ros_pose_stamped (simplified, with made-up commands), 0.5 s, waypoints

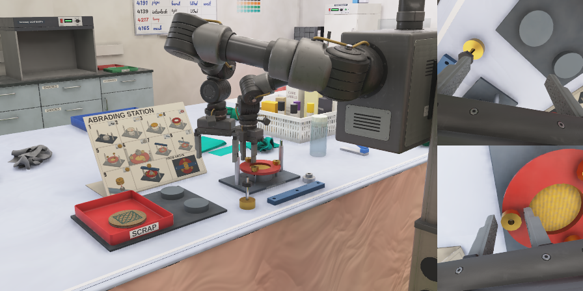R 653 -47 72, 0 0 -100, -100 -5 0, 40. L 519 233 172, 0 0 -100, 90 44 0, 110. Base. Camera -500 1137 596, 72 -64 -28, -67 -74 -2
right_pose: {position: {x: 0.6532, y: -0.0472, z: 0.0717}, orientation: {x: 0.726, y: -0.688, z: 0.000, w: 0.002}}
right_gripper: {position: 0.0402}
left_pose: {position: {x: 0.5191, y: 0.2327, z: 0.1718}, orientation: {x: 0.529, y: 0.849, z: 0.002, w: 0.001}}
left_gripper: {position: 0.1100}
base: {forward: 0.0000, left: 0.0000, turn_left: 0.000}

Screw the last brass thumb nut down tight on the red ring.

right_pose: {position: {x: 0.6532, y: -0.0469, z: 0.0718}, orientation: {x: 0.726, y: -0.687, z: 0.000, w: 0.002}}
right_gripper: {position: 0.0122}
left_pose: {position: {x: 0.5193, y: 0.2327, z: 0.1716}, orientation: {x: 0.529, y: 0.849, z: 0.002, w: 0.000}}
